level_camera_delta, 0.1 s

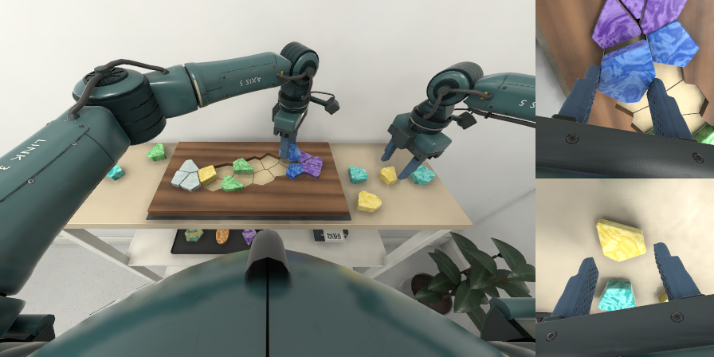R 330 367 353, 0 100 0, 27 0 -96, 57. L 56 355 410, -1 100 1, -41 0 -91, 49. Base. Head 0 50. Camera 423, 0 77 64, 100 0 0

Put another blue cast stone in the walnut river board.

R499512500 L501511500500500499490 B500500500
